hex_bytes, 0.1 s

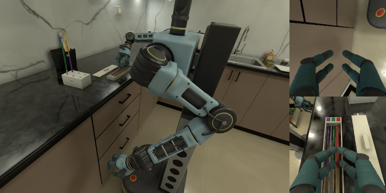R -145 374 990, -24 79 -57, -92 0 39, 0, tips 19 -9 130, 19 7 130, -19 10 130, -19 -11 130. L -88 654 379, -58 77 26, 71 64 -30, 20, tips 19 18 131, 19 -18 131, -19 -18 131, -19 18 131. Base. Camera 1283, 5 53 84, 100 -9 0

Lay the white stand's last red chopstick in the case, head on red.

80A8007F7800800800B168007E07FD80082F7FD8008217FF8007DB7FF800800800800800800D11800800800800800800800800800800800800800800800
